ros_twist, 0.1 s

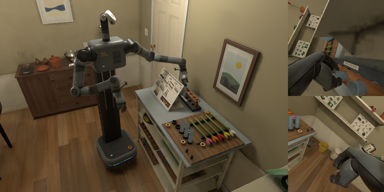R 489 -86 293, -2 0 -100, 99 -11 -1, 25, tips 17 26 123, 25 67 125, 6 68 125, -13 40 67. L 287 733 162, 26 28 -92, -74 67 -1, 23, tips 18 -28 123, 25 -66 124, 6 -68 124, -14 -42 56. Base. Camera 1551 -531 1186, -71 42 -56, 51 86 0

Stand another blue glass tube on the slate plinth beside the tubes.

right_twist: {linear: {x: 0.000, y: 0.000, z: 0.000}, angular: {x: 0.00, y: 0.00, z: 0.00}}
right_gripper: {position: 0.025}
right_thumb: {thumb_x: 0.000, thumb_y: 0.000, thumb_z: 0.000}
right_index: {index_x: 0.000, index_y: 0.000, index_z: 0.000}
right_middle: {middle_x: 0.000, middle_y: 0.000, middle_z: 0.000}
right_ring: {ring_x: 0.000, ring_y: 0.000, ring_z: 0.000}
left_twist: {linear: {x: 0.003, y: -0.009, z: -0.062}, angular: {x: 0.00, y: 0.00, z: 0.00}}
left_gripper: {position: 0.008}
left_thumb: {thumb_x: 0.000, thumb_y: 0.000, thumb_z: 0.000}
left_index: {index_x: 0.000, index_y: 0.000, index_z: 0.000}
left_middle: {middle_x: 0.000, middle_y: 0.000, middle_z: 0.000}
left_ring: {ring_x: 0.000, ring_y: 0.000, ring_z: 0.000}
cmd_vel: {linear: {x: 0.000, y: 0.000}, angular: {z: 0.00}}
